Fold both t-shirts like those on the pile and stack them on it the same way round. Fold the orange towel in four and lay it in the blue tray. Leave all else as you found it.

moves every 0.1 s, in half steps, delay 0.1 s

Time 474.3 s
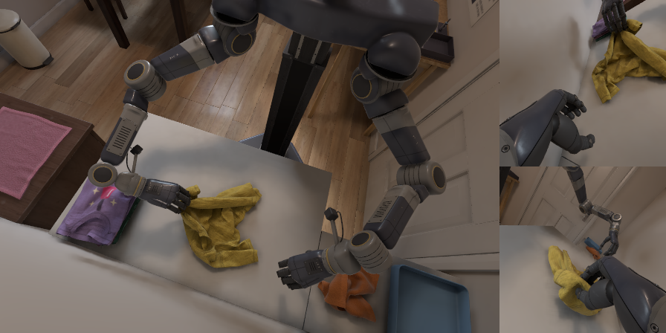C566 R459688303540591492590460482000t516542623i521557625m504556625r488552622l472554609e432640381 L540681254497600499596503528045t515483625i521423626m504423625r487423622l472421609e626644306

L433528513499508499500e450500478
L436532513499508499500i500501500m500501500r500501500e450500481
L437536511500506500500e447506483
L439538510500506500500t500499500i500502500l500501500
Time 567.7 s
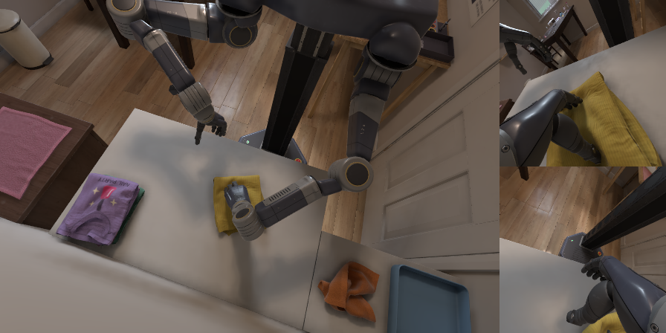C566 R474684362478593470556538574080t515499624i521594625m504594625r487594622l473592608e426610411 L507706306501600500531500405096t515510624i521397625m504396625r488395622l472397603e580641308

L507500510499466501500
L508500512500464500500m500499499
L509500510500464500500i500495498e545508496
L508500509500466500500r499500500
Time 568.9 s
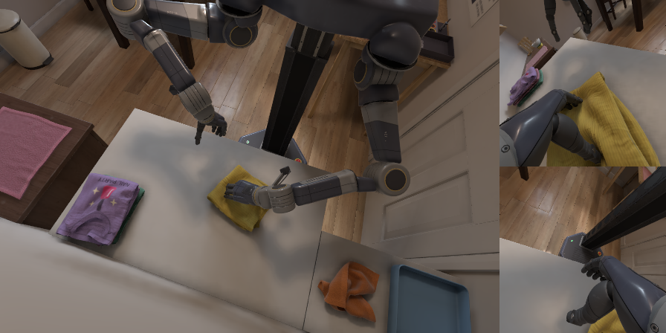C566 R474684362478593470556538574080t515499624i521594625m504594625r487594622l473592608e426610411 L510706313500600500590500456096t515510624i521396625m504395625r487395622l472397603e608647310

L507500510500464500500i500499500e525498504
L507500510500468500500e520498504
L505500506500480500500i500498499
Lt501500500
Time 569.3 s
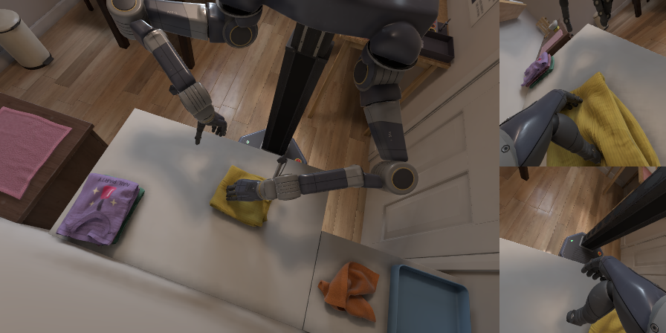C566 R474684362478593470556538574080t515499624i521594625m504594625r487594622l473592608e426610411 L511706314500600500597500477096t515510624i521396625m504396625r487395622l472397603e613647310

L501500501
Lm499500500
Lt501501500i500501501
hold
hold
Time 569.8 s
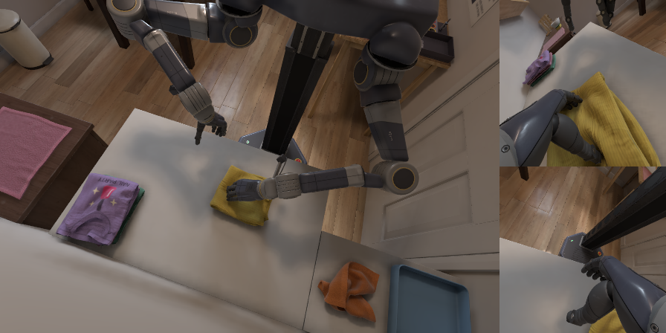C566 R474684362478593470556538574080t515499624i521594625m504594625r487594622l473592608e426610411 L511706314500600500597500477096t515511623i521395625m504396625r487395622l472397603e613647310

L504500504500484500500
L505500509500470500500t500499500r500499500
L508500512500464500500
L508500512500464500500
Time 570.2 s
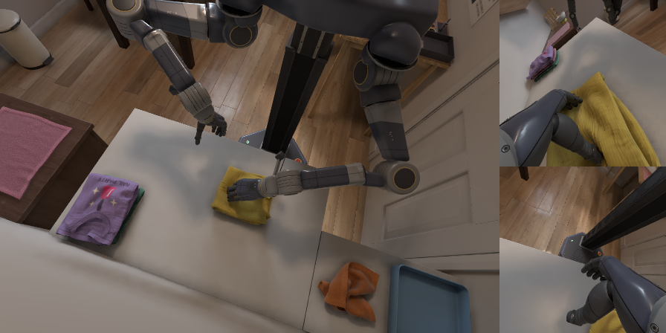C566 R474684362478593470556538574080t515499624i521594625m504594625r487594622l473592608e426610411 L512706315500600500600500491096t515511623i521396625m504396625r487395622l472397603e616648312

L506500513500464500500e508514509
L507500510501464499500r500501500
L507500510501466499500
L507500510500464500500
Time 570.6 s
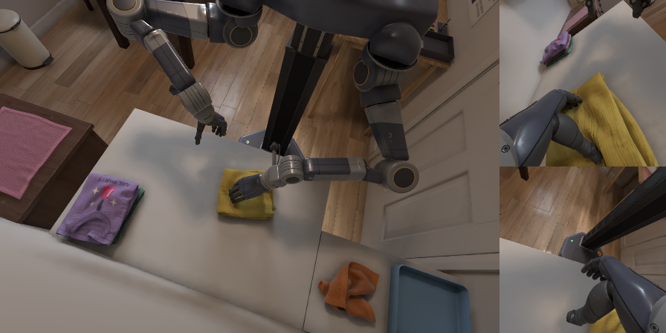C566 R474684362478593470556538574080t515499624i521594625m504594625r487594622l473592608e426610411 L513706317500600500598500518096t515510623i521396625m504395625r488395622l472397603e617652315

L505500512500464500500m501500500
L507498510500464500500
L507500510500464500500
L507500510500464500500
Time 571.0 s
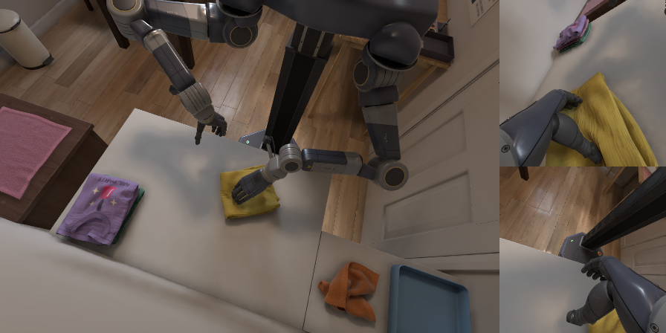C566 R474684362478593470556538574080t515499624i521594625m504594625r487594622l473592608e426610411 L514706320500600500590500544096t515510623i521396625m505395625r488395621l472397603e616661320

L505498512500466500500
L507500510499466499500m499500500e479524516
L507500510499466499500e477522516
L507500510500464500500t501500499e475524517
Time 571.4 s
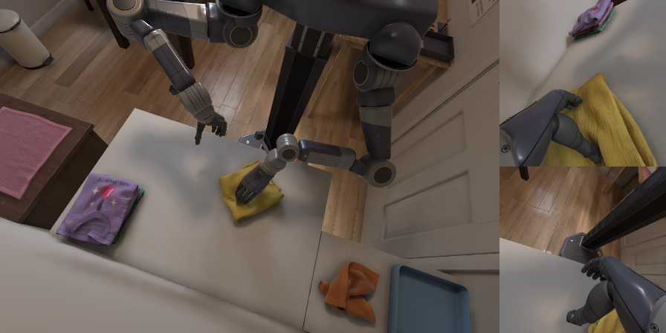C566 R474684362478593470556538574080t515499624i521594625m504594625r487594622l473592608e426610411 L515706322500600500575500566096t515510623i521396625m504395625r488395621l472397603e612667325

L506500513500464500500t501501499
L506500513500466500500t500502499
L507500510500466500500t500502499
L507500510500464500500t500500501
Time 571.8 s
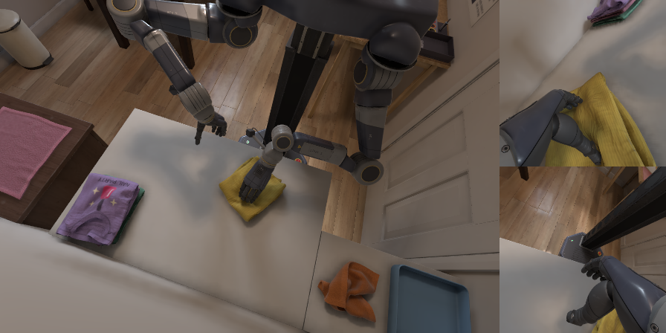C566 R474684362478593470556538574080t515499624i521594625m504594625r487594622l473592608e426610411 L516706324500600500555500583096t515512622i521396625m504395625r488395621l472397603e606672329

L507500510500464500500t500499501r499501500
L507500510500466500500e467510514
L507500510500466500500t500499500e467508511
L507500510500468500500t500499501
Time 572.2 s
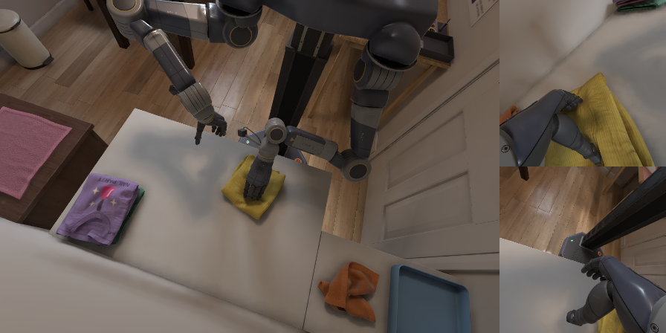C566 R474684362478593470556538574080t515499624i521594625m504594625r487594622l473592608e426610411 L517706326499600500531500595096t515511623i521396625m504395625r487396621l472397603e599675333

L505500506501480499500
L503500503
hold
hold
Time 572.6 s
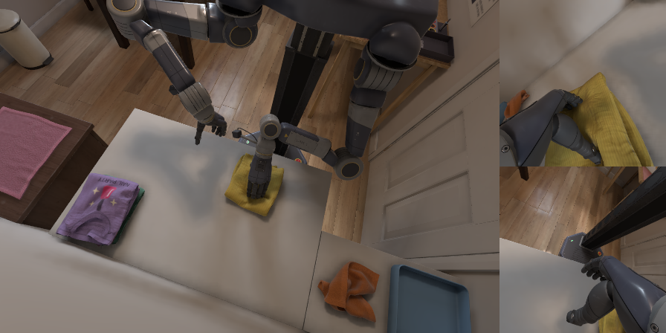C566 R474684362478593470556538574080t515499624i521594625m504594625r487594622l473592608e426610411 L518706327500600500519500598096t515510624i521396625m504395625r487396621l472397603e596676334

Lt501500500r501500500
hold
L500502500
Lm501500500
Lr500500501
hold
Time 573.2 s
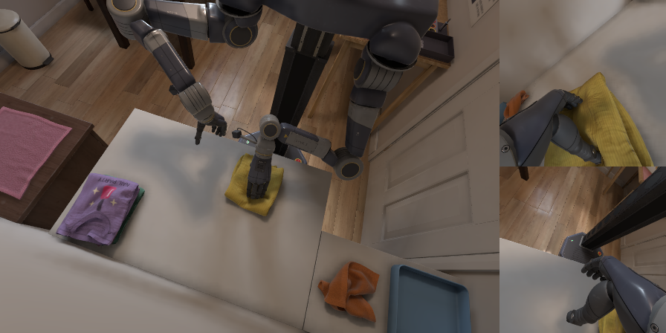C566 R474684362478593470556538574080t515499624i521594625m504594625r487594622l473592608e426610411 L518706327500600500519500598096t515511623i521396625m504395625r488395622l472397603e596676334

hold
Lm500501500r499500500
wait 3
Lt501499501i500499500
hold
Lr500499499
hold
L503500503t500499500
